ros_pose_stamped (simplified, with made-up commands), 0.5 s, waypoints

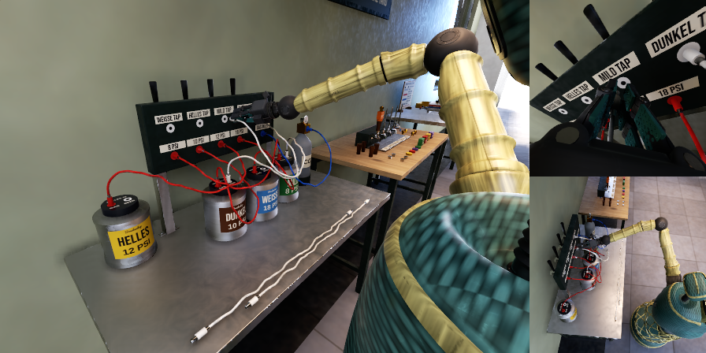R 957 -304 451, 91 37 -21, 8 -63 -77, 14. Base. Camera 81 315 638, 69 -61 -39, -66 -75 0
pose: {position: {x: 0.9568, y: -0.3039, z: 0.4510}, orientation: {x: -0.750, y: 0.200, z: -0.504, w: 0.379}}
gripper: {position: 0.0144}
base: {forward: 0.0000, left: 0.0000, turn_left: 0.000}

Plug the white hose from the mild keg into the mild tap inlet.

pose: {position: {x: 0.9572, y: -0.3038, z: 0.4510}, orientation: {x: -0.749, y: 0.200, z: -0.504, w: 0.380}}
gripper: {position: 0.0000}
